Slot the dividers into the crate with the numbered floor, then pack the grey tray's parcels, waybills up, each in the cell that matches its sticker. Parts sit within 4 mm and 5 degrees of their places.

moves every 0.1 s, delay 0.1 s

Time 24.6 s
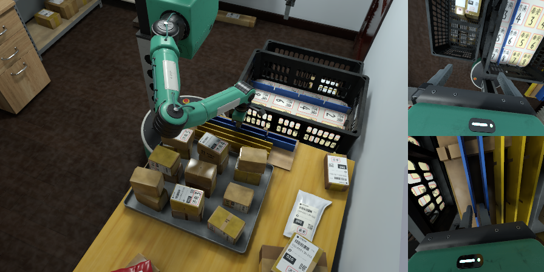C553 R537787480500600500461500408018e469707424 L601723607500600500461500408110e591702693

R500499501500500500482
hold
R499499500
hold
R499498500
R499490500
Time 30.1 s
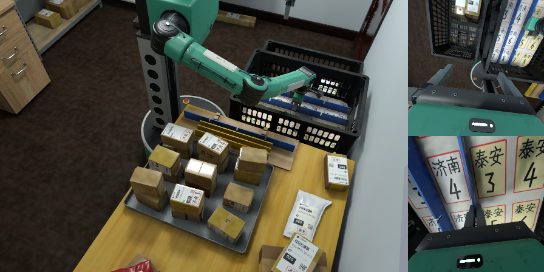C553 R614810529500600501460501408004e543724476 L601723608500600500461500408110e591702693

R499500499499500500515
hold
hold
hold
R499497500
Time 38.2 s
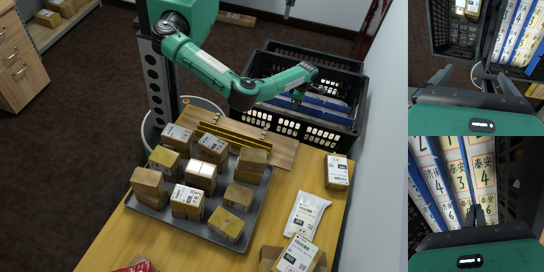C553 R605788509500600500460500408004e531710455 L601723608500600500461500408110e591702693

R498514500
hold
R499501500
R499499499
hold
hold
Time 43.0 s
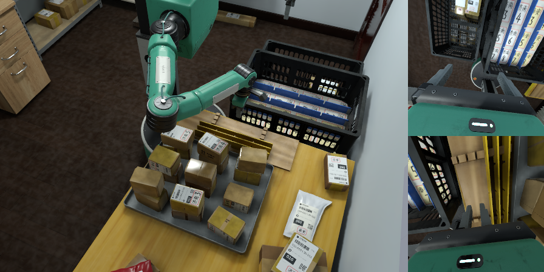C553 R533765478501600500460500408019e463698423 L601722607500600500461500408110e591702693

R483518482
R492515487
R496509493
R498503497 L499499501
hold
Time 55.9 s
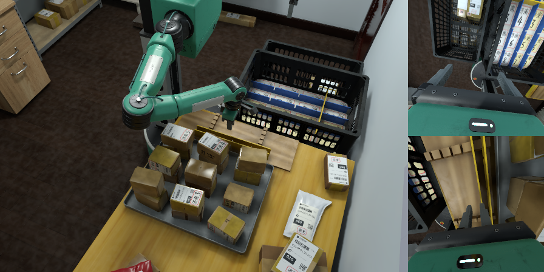C553 R525770466500600501461501408019e442700427 L606722610500600500461500408110e596703695

R498504497
hold
hold
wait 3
R501500502
hold
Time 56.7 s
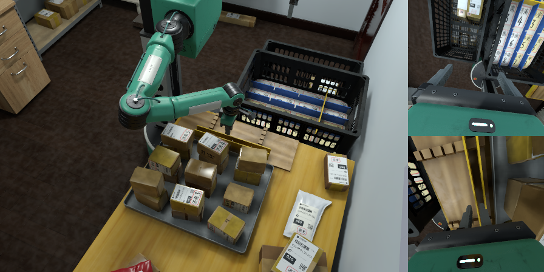C553 R524773463500600501461501408019e440700428 L606722610500600500461500408110e596703695

hold
hold
R499507500499500501500
R500516499
R500523499
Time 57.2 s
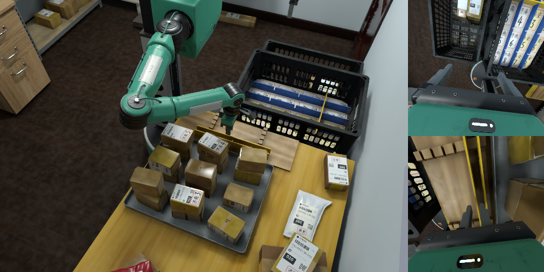C553 R524775464500600500461500408019e441700427 L606722610500600500461500408110e596703695

R499526500
R499522501e509501498
R499514500
R500506500
R499502501
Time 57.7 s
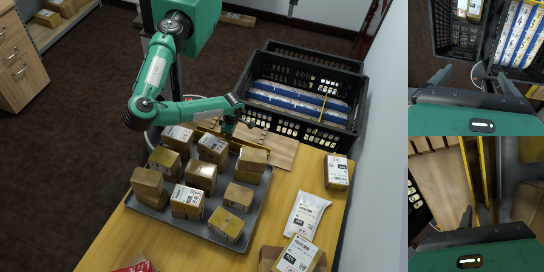C553 R525787463499600500461500408019e445702427 L606722610500600500461500408110e596703695

R499500501
hold
hold
hold
hold
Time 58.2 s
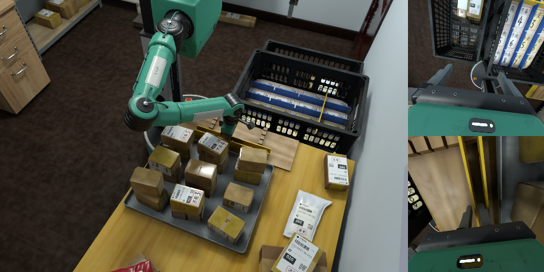C553 R525787463499600500461500408019e445702427 L606722610500600500461500408110e596703695

R499500501500501500482
hold
R499500500500500500500
hold
hold
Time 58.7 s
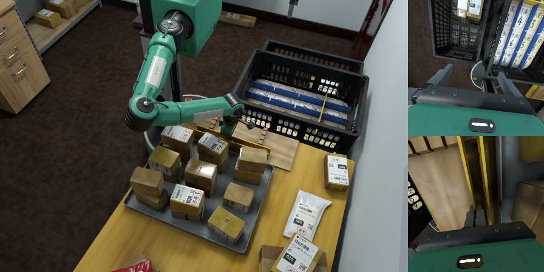C553 R525787463499600500460499408004e445702427 L606722610500600500461500408110e596703695

R499493501
R499483501
R500472500
R500463500
R506456506500503500500
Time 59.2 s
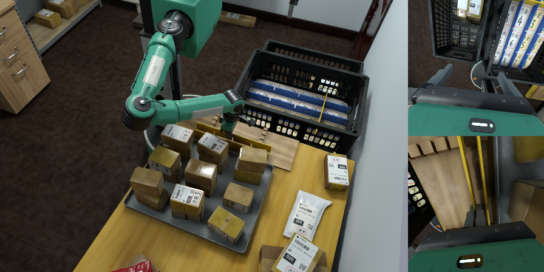C553 R525778463500600500460500408004e442700427 L606722610500600500461500408110e596703695

R516452513500507500500
R529464523500514500500
R541484533500520500500e563492494 Le501500499
R548496538500524500500e573492497
R549498539500525500500e573495503
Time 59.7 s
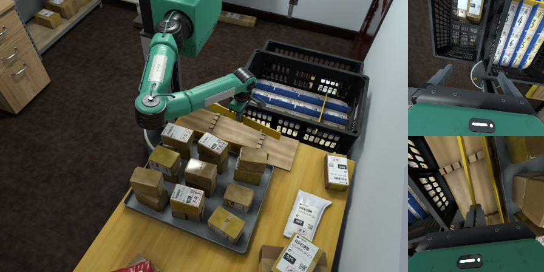C553 R537762473500600500442500418004e458697425 L606722610500600500461500408110e596703695

R548499540500524499500e571497509
R548499539500524499500e569499515
R548498539500525499500e565500519 Le501504499
R548499538500525499500e561501523
R549499538500524499500e557501526
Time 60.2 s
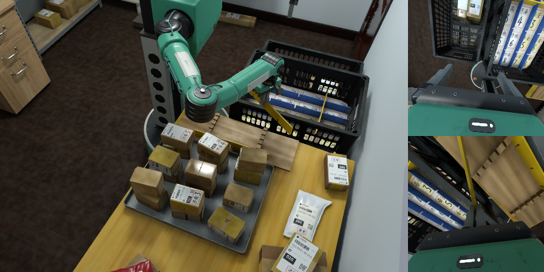C553 R567761496499600500409499458004e504695434 L606723610500600500461500408110e595703695

R548499538501524499500e555501531
R548499538500525499500
R548498538500525499500
R548499538500524499500
R548500537500524499500
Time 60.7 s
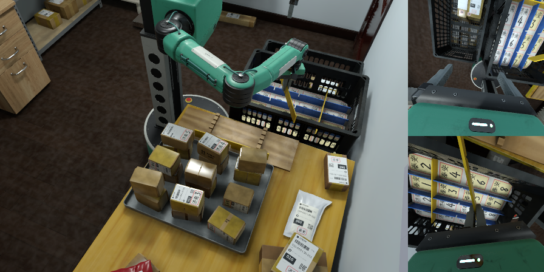C553 R592760515499600500400499500004e528695449 L606722610500600500461500408110e596703695

R546506535500523499500
R541516532500521498500
R527533521500515498500
R511551507
R501555498
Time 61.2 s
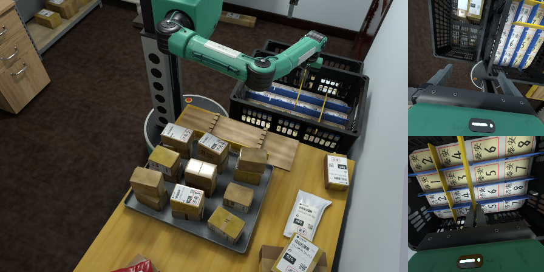C553 R615768534500600500408500538004e547701471 L606723610500600500461500408110e596703695

R498549497e501524506
R498535498
R498522499
R498512499
R499504499
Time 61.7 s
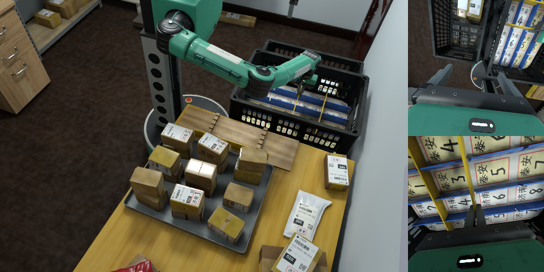C553 R616792534501600500408500539004e548713474 L606723610500600500461500408110e595703695

hold
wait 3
R498499499
hold
hold
R498505498500501500500
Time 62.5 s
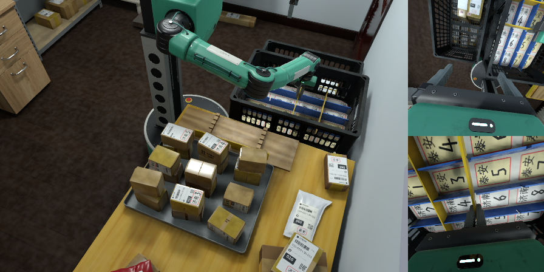C553 R616793533501600500408501539004e547713474 L606723610500600500461500408110e596703695

R498512498500501501500
R498516499
R499516499
R499516499
R499516499
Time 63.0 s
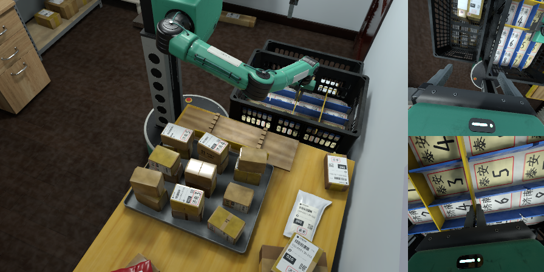C553 R615799533500600500408499540004e547717475 L606723610500600500461500408110e596703695

R499516500
R499515500
R498513499
R499510499
R499506500
